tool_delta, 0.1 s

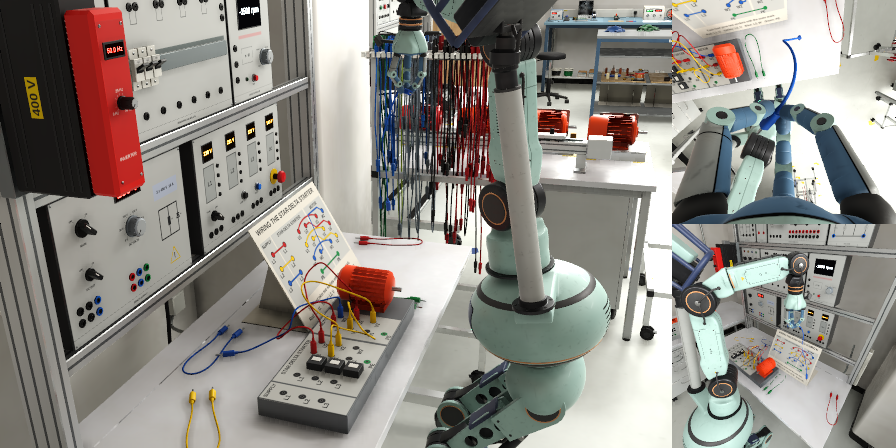R 180 315 1802, -2 100 4, 87 0 49, 5, tips 0 -21 145, 5 0 146, -5 2 146. Base. Camera 881, -1 36 93, 100 3 0

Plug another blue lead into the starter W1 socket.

R482468457501499483511t500516492i477490483m524487482 B500500500
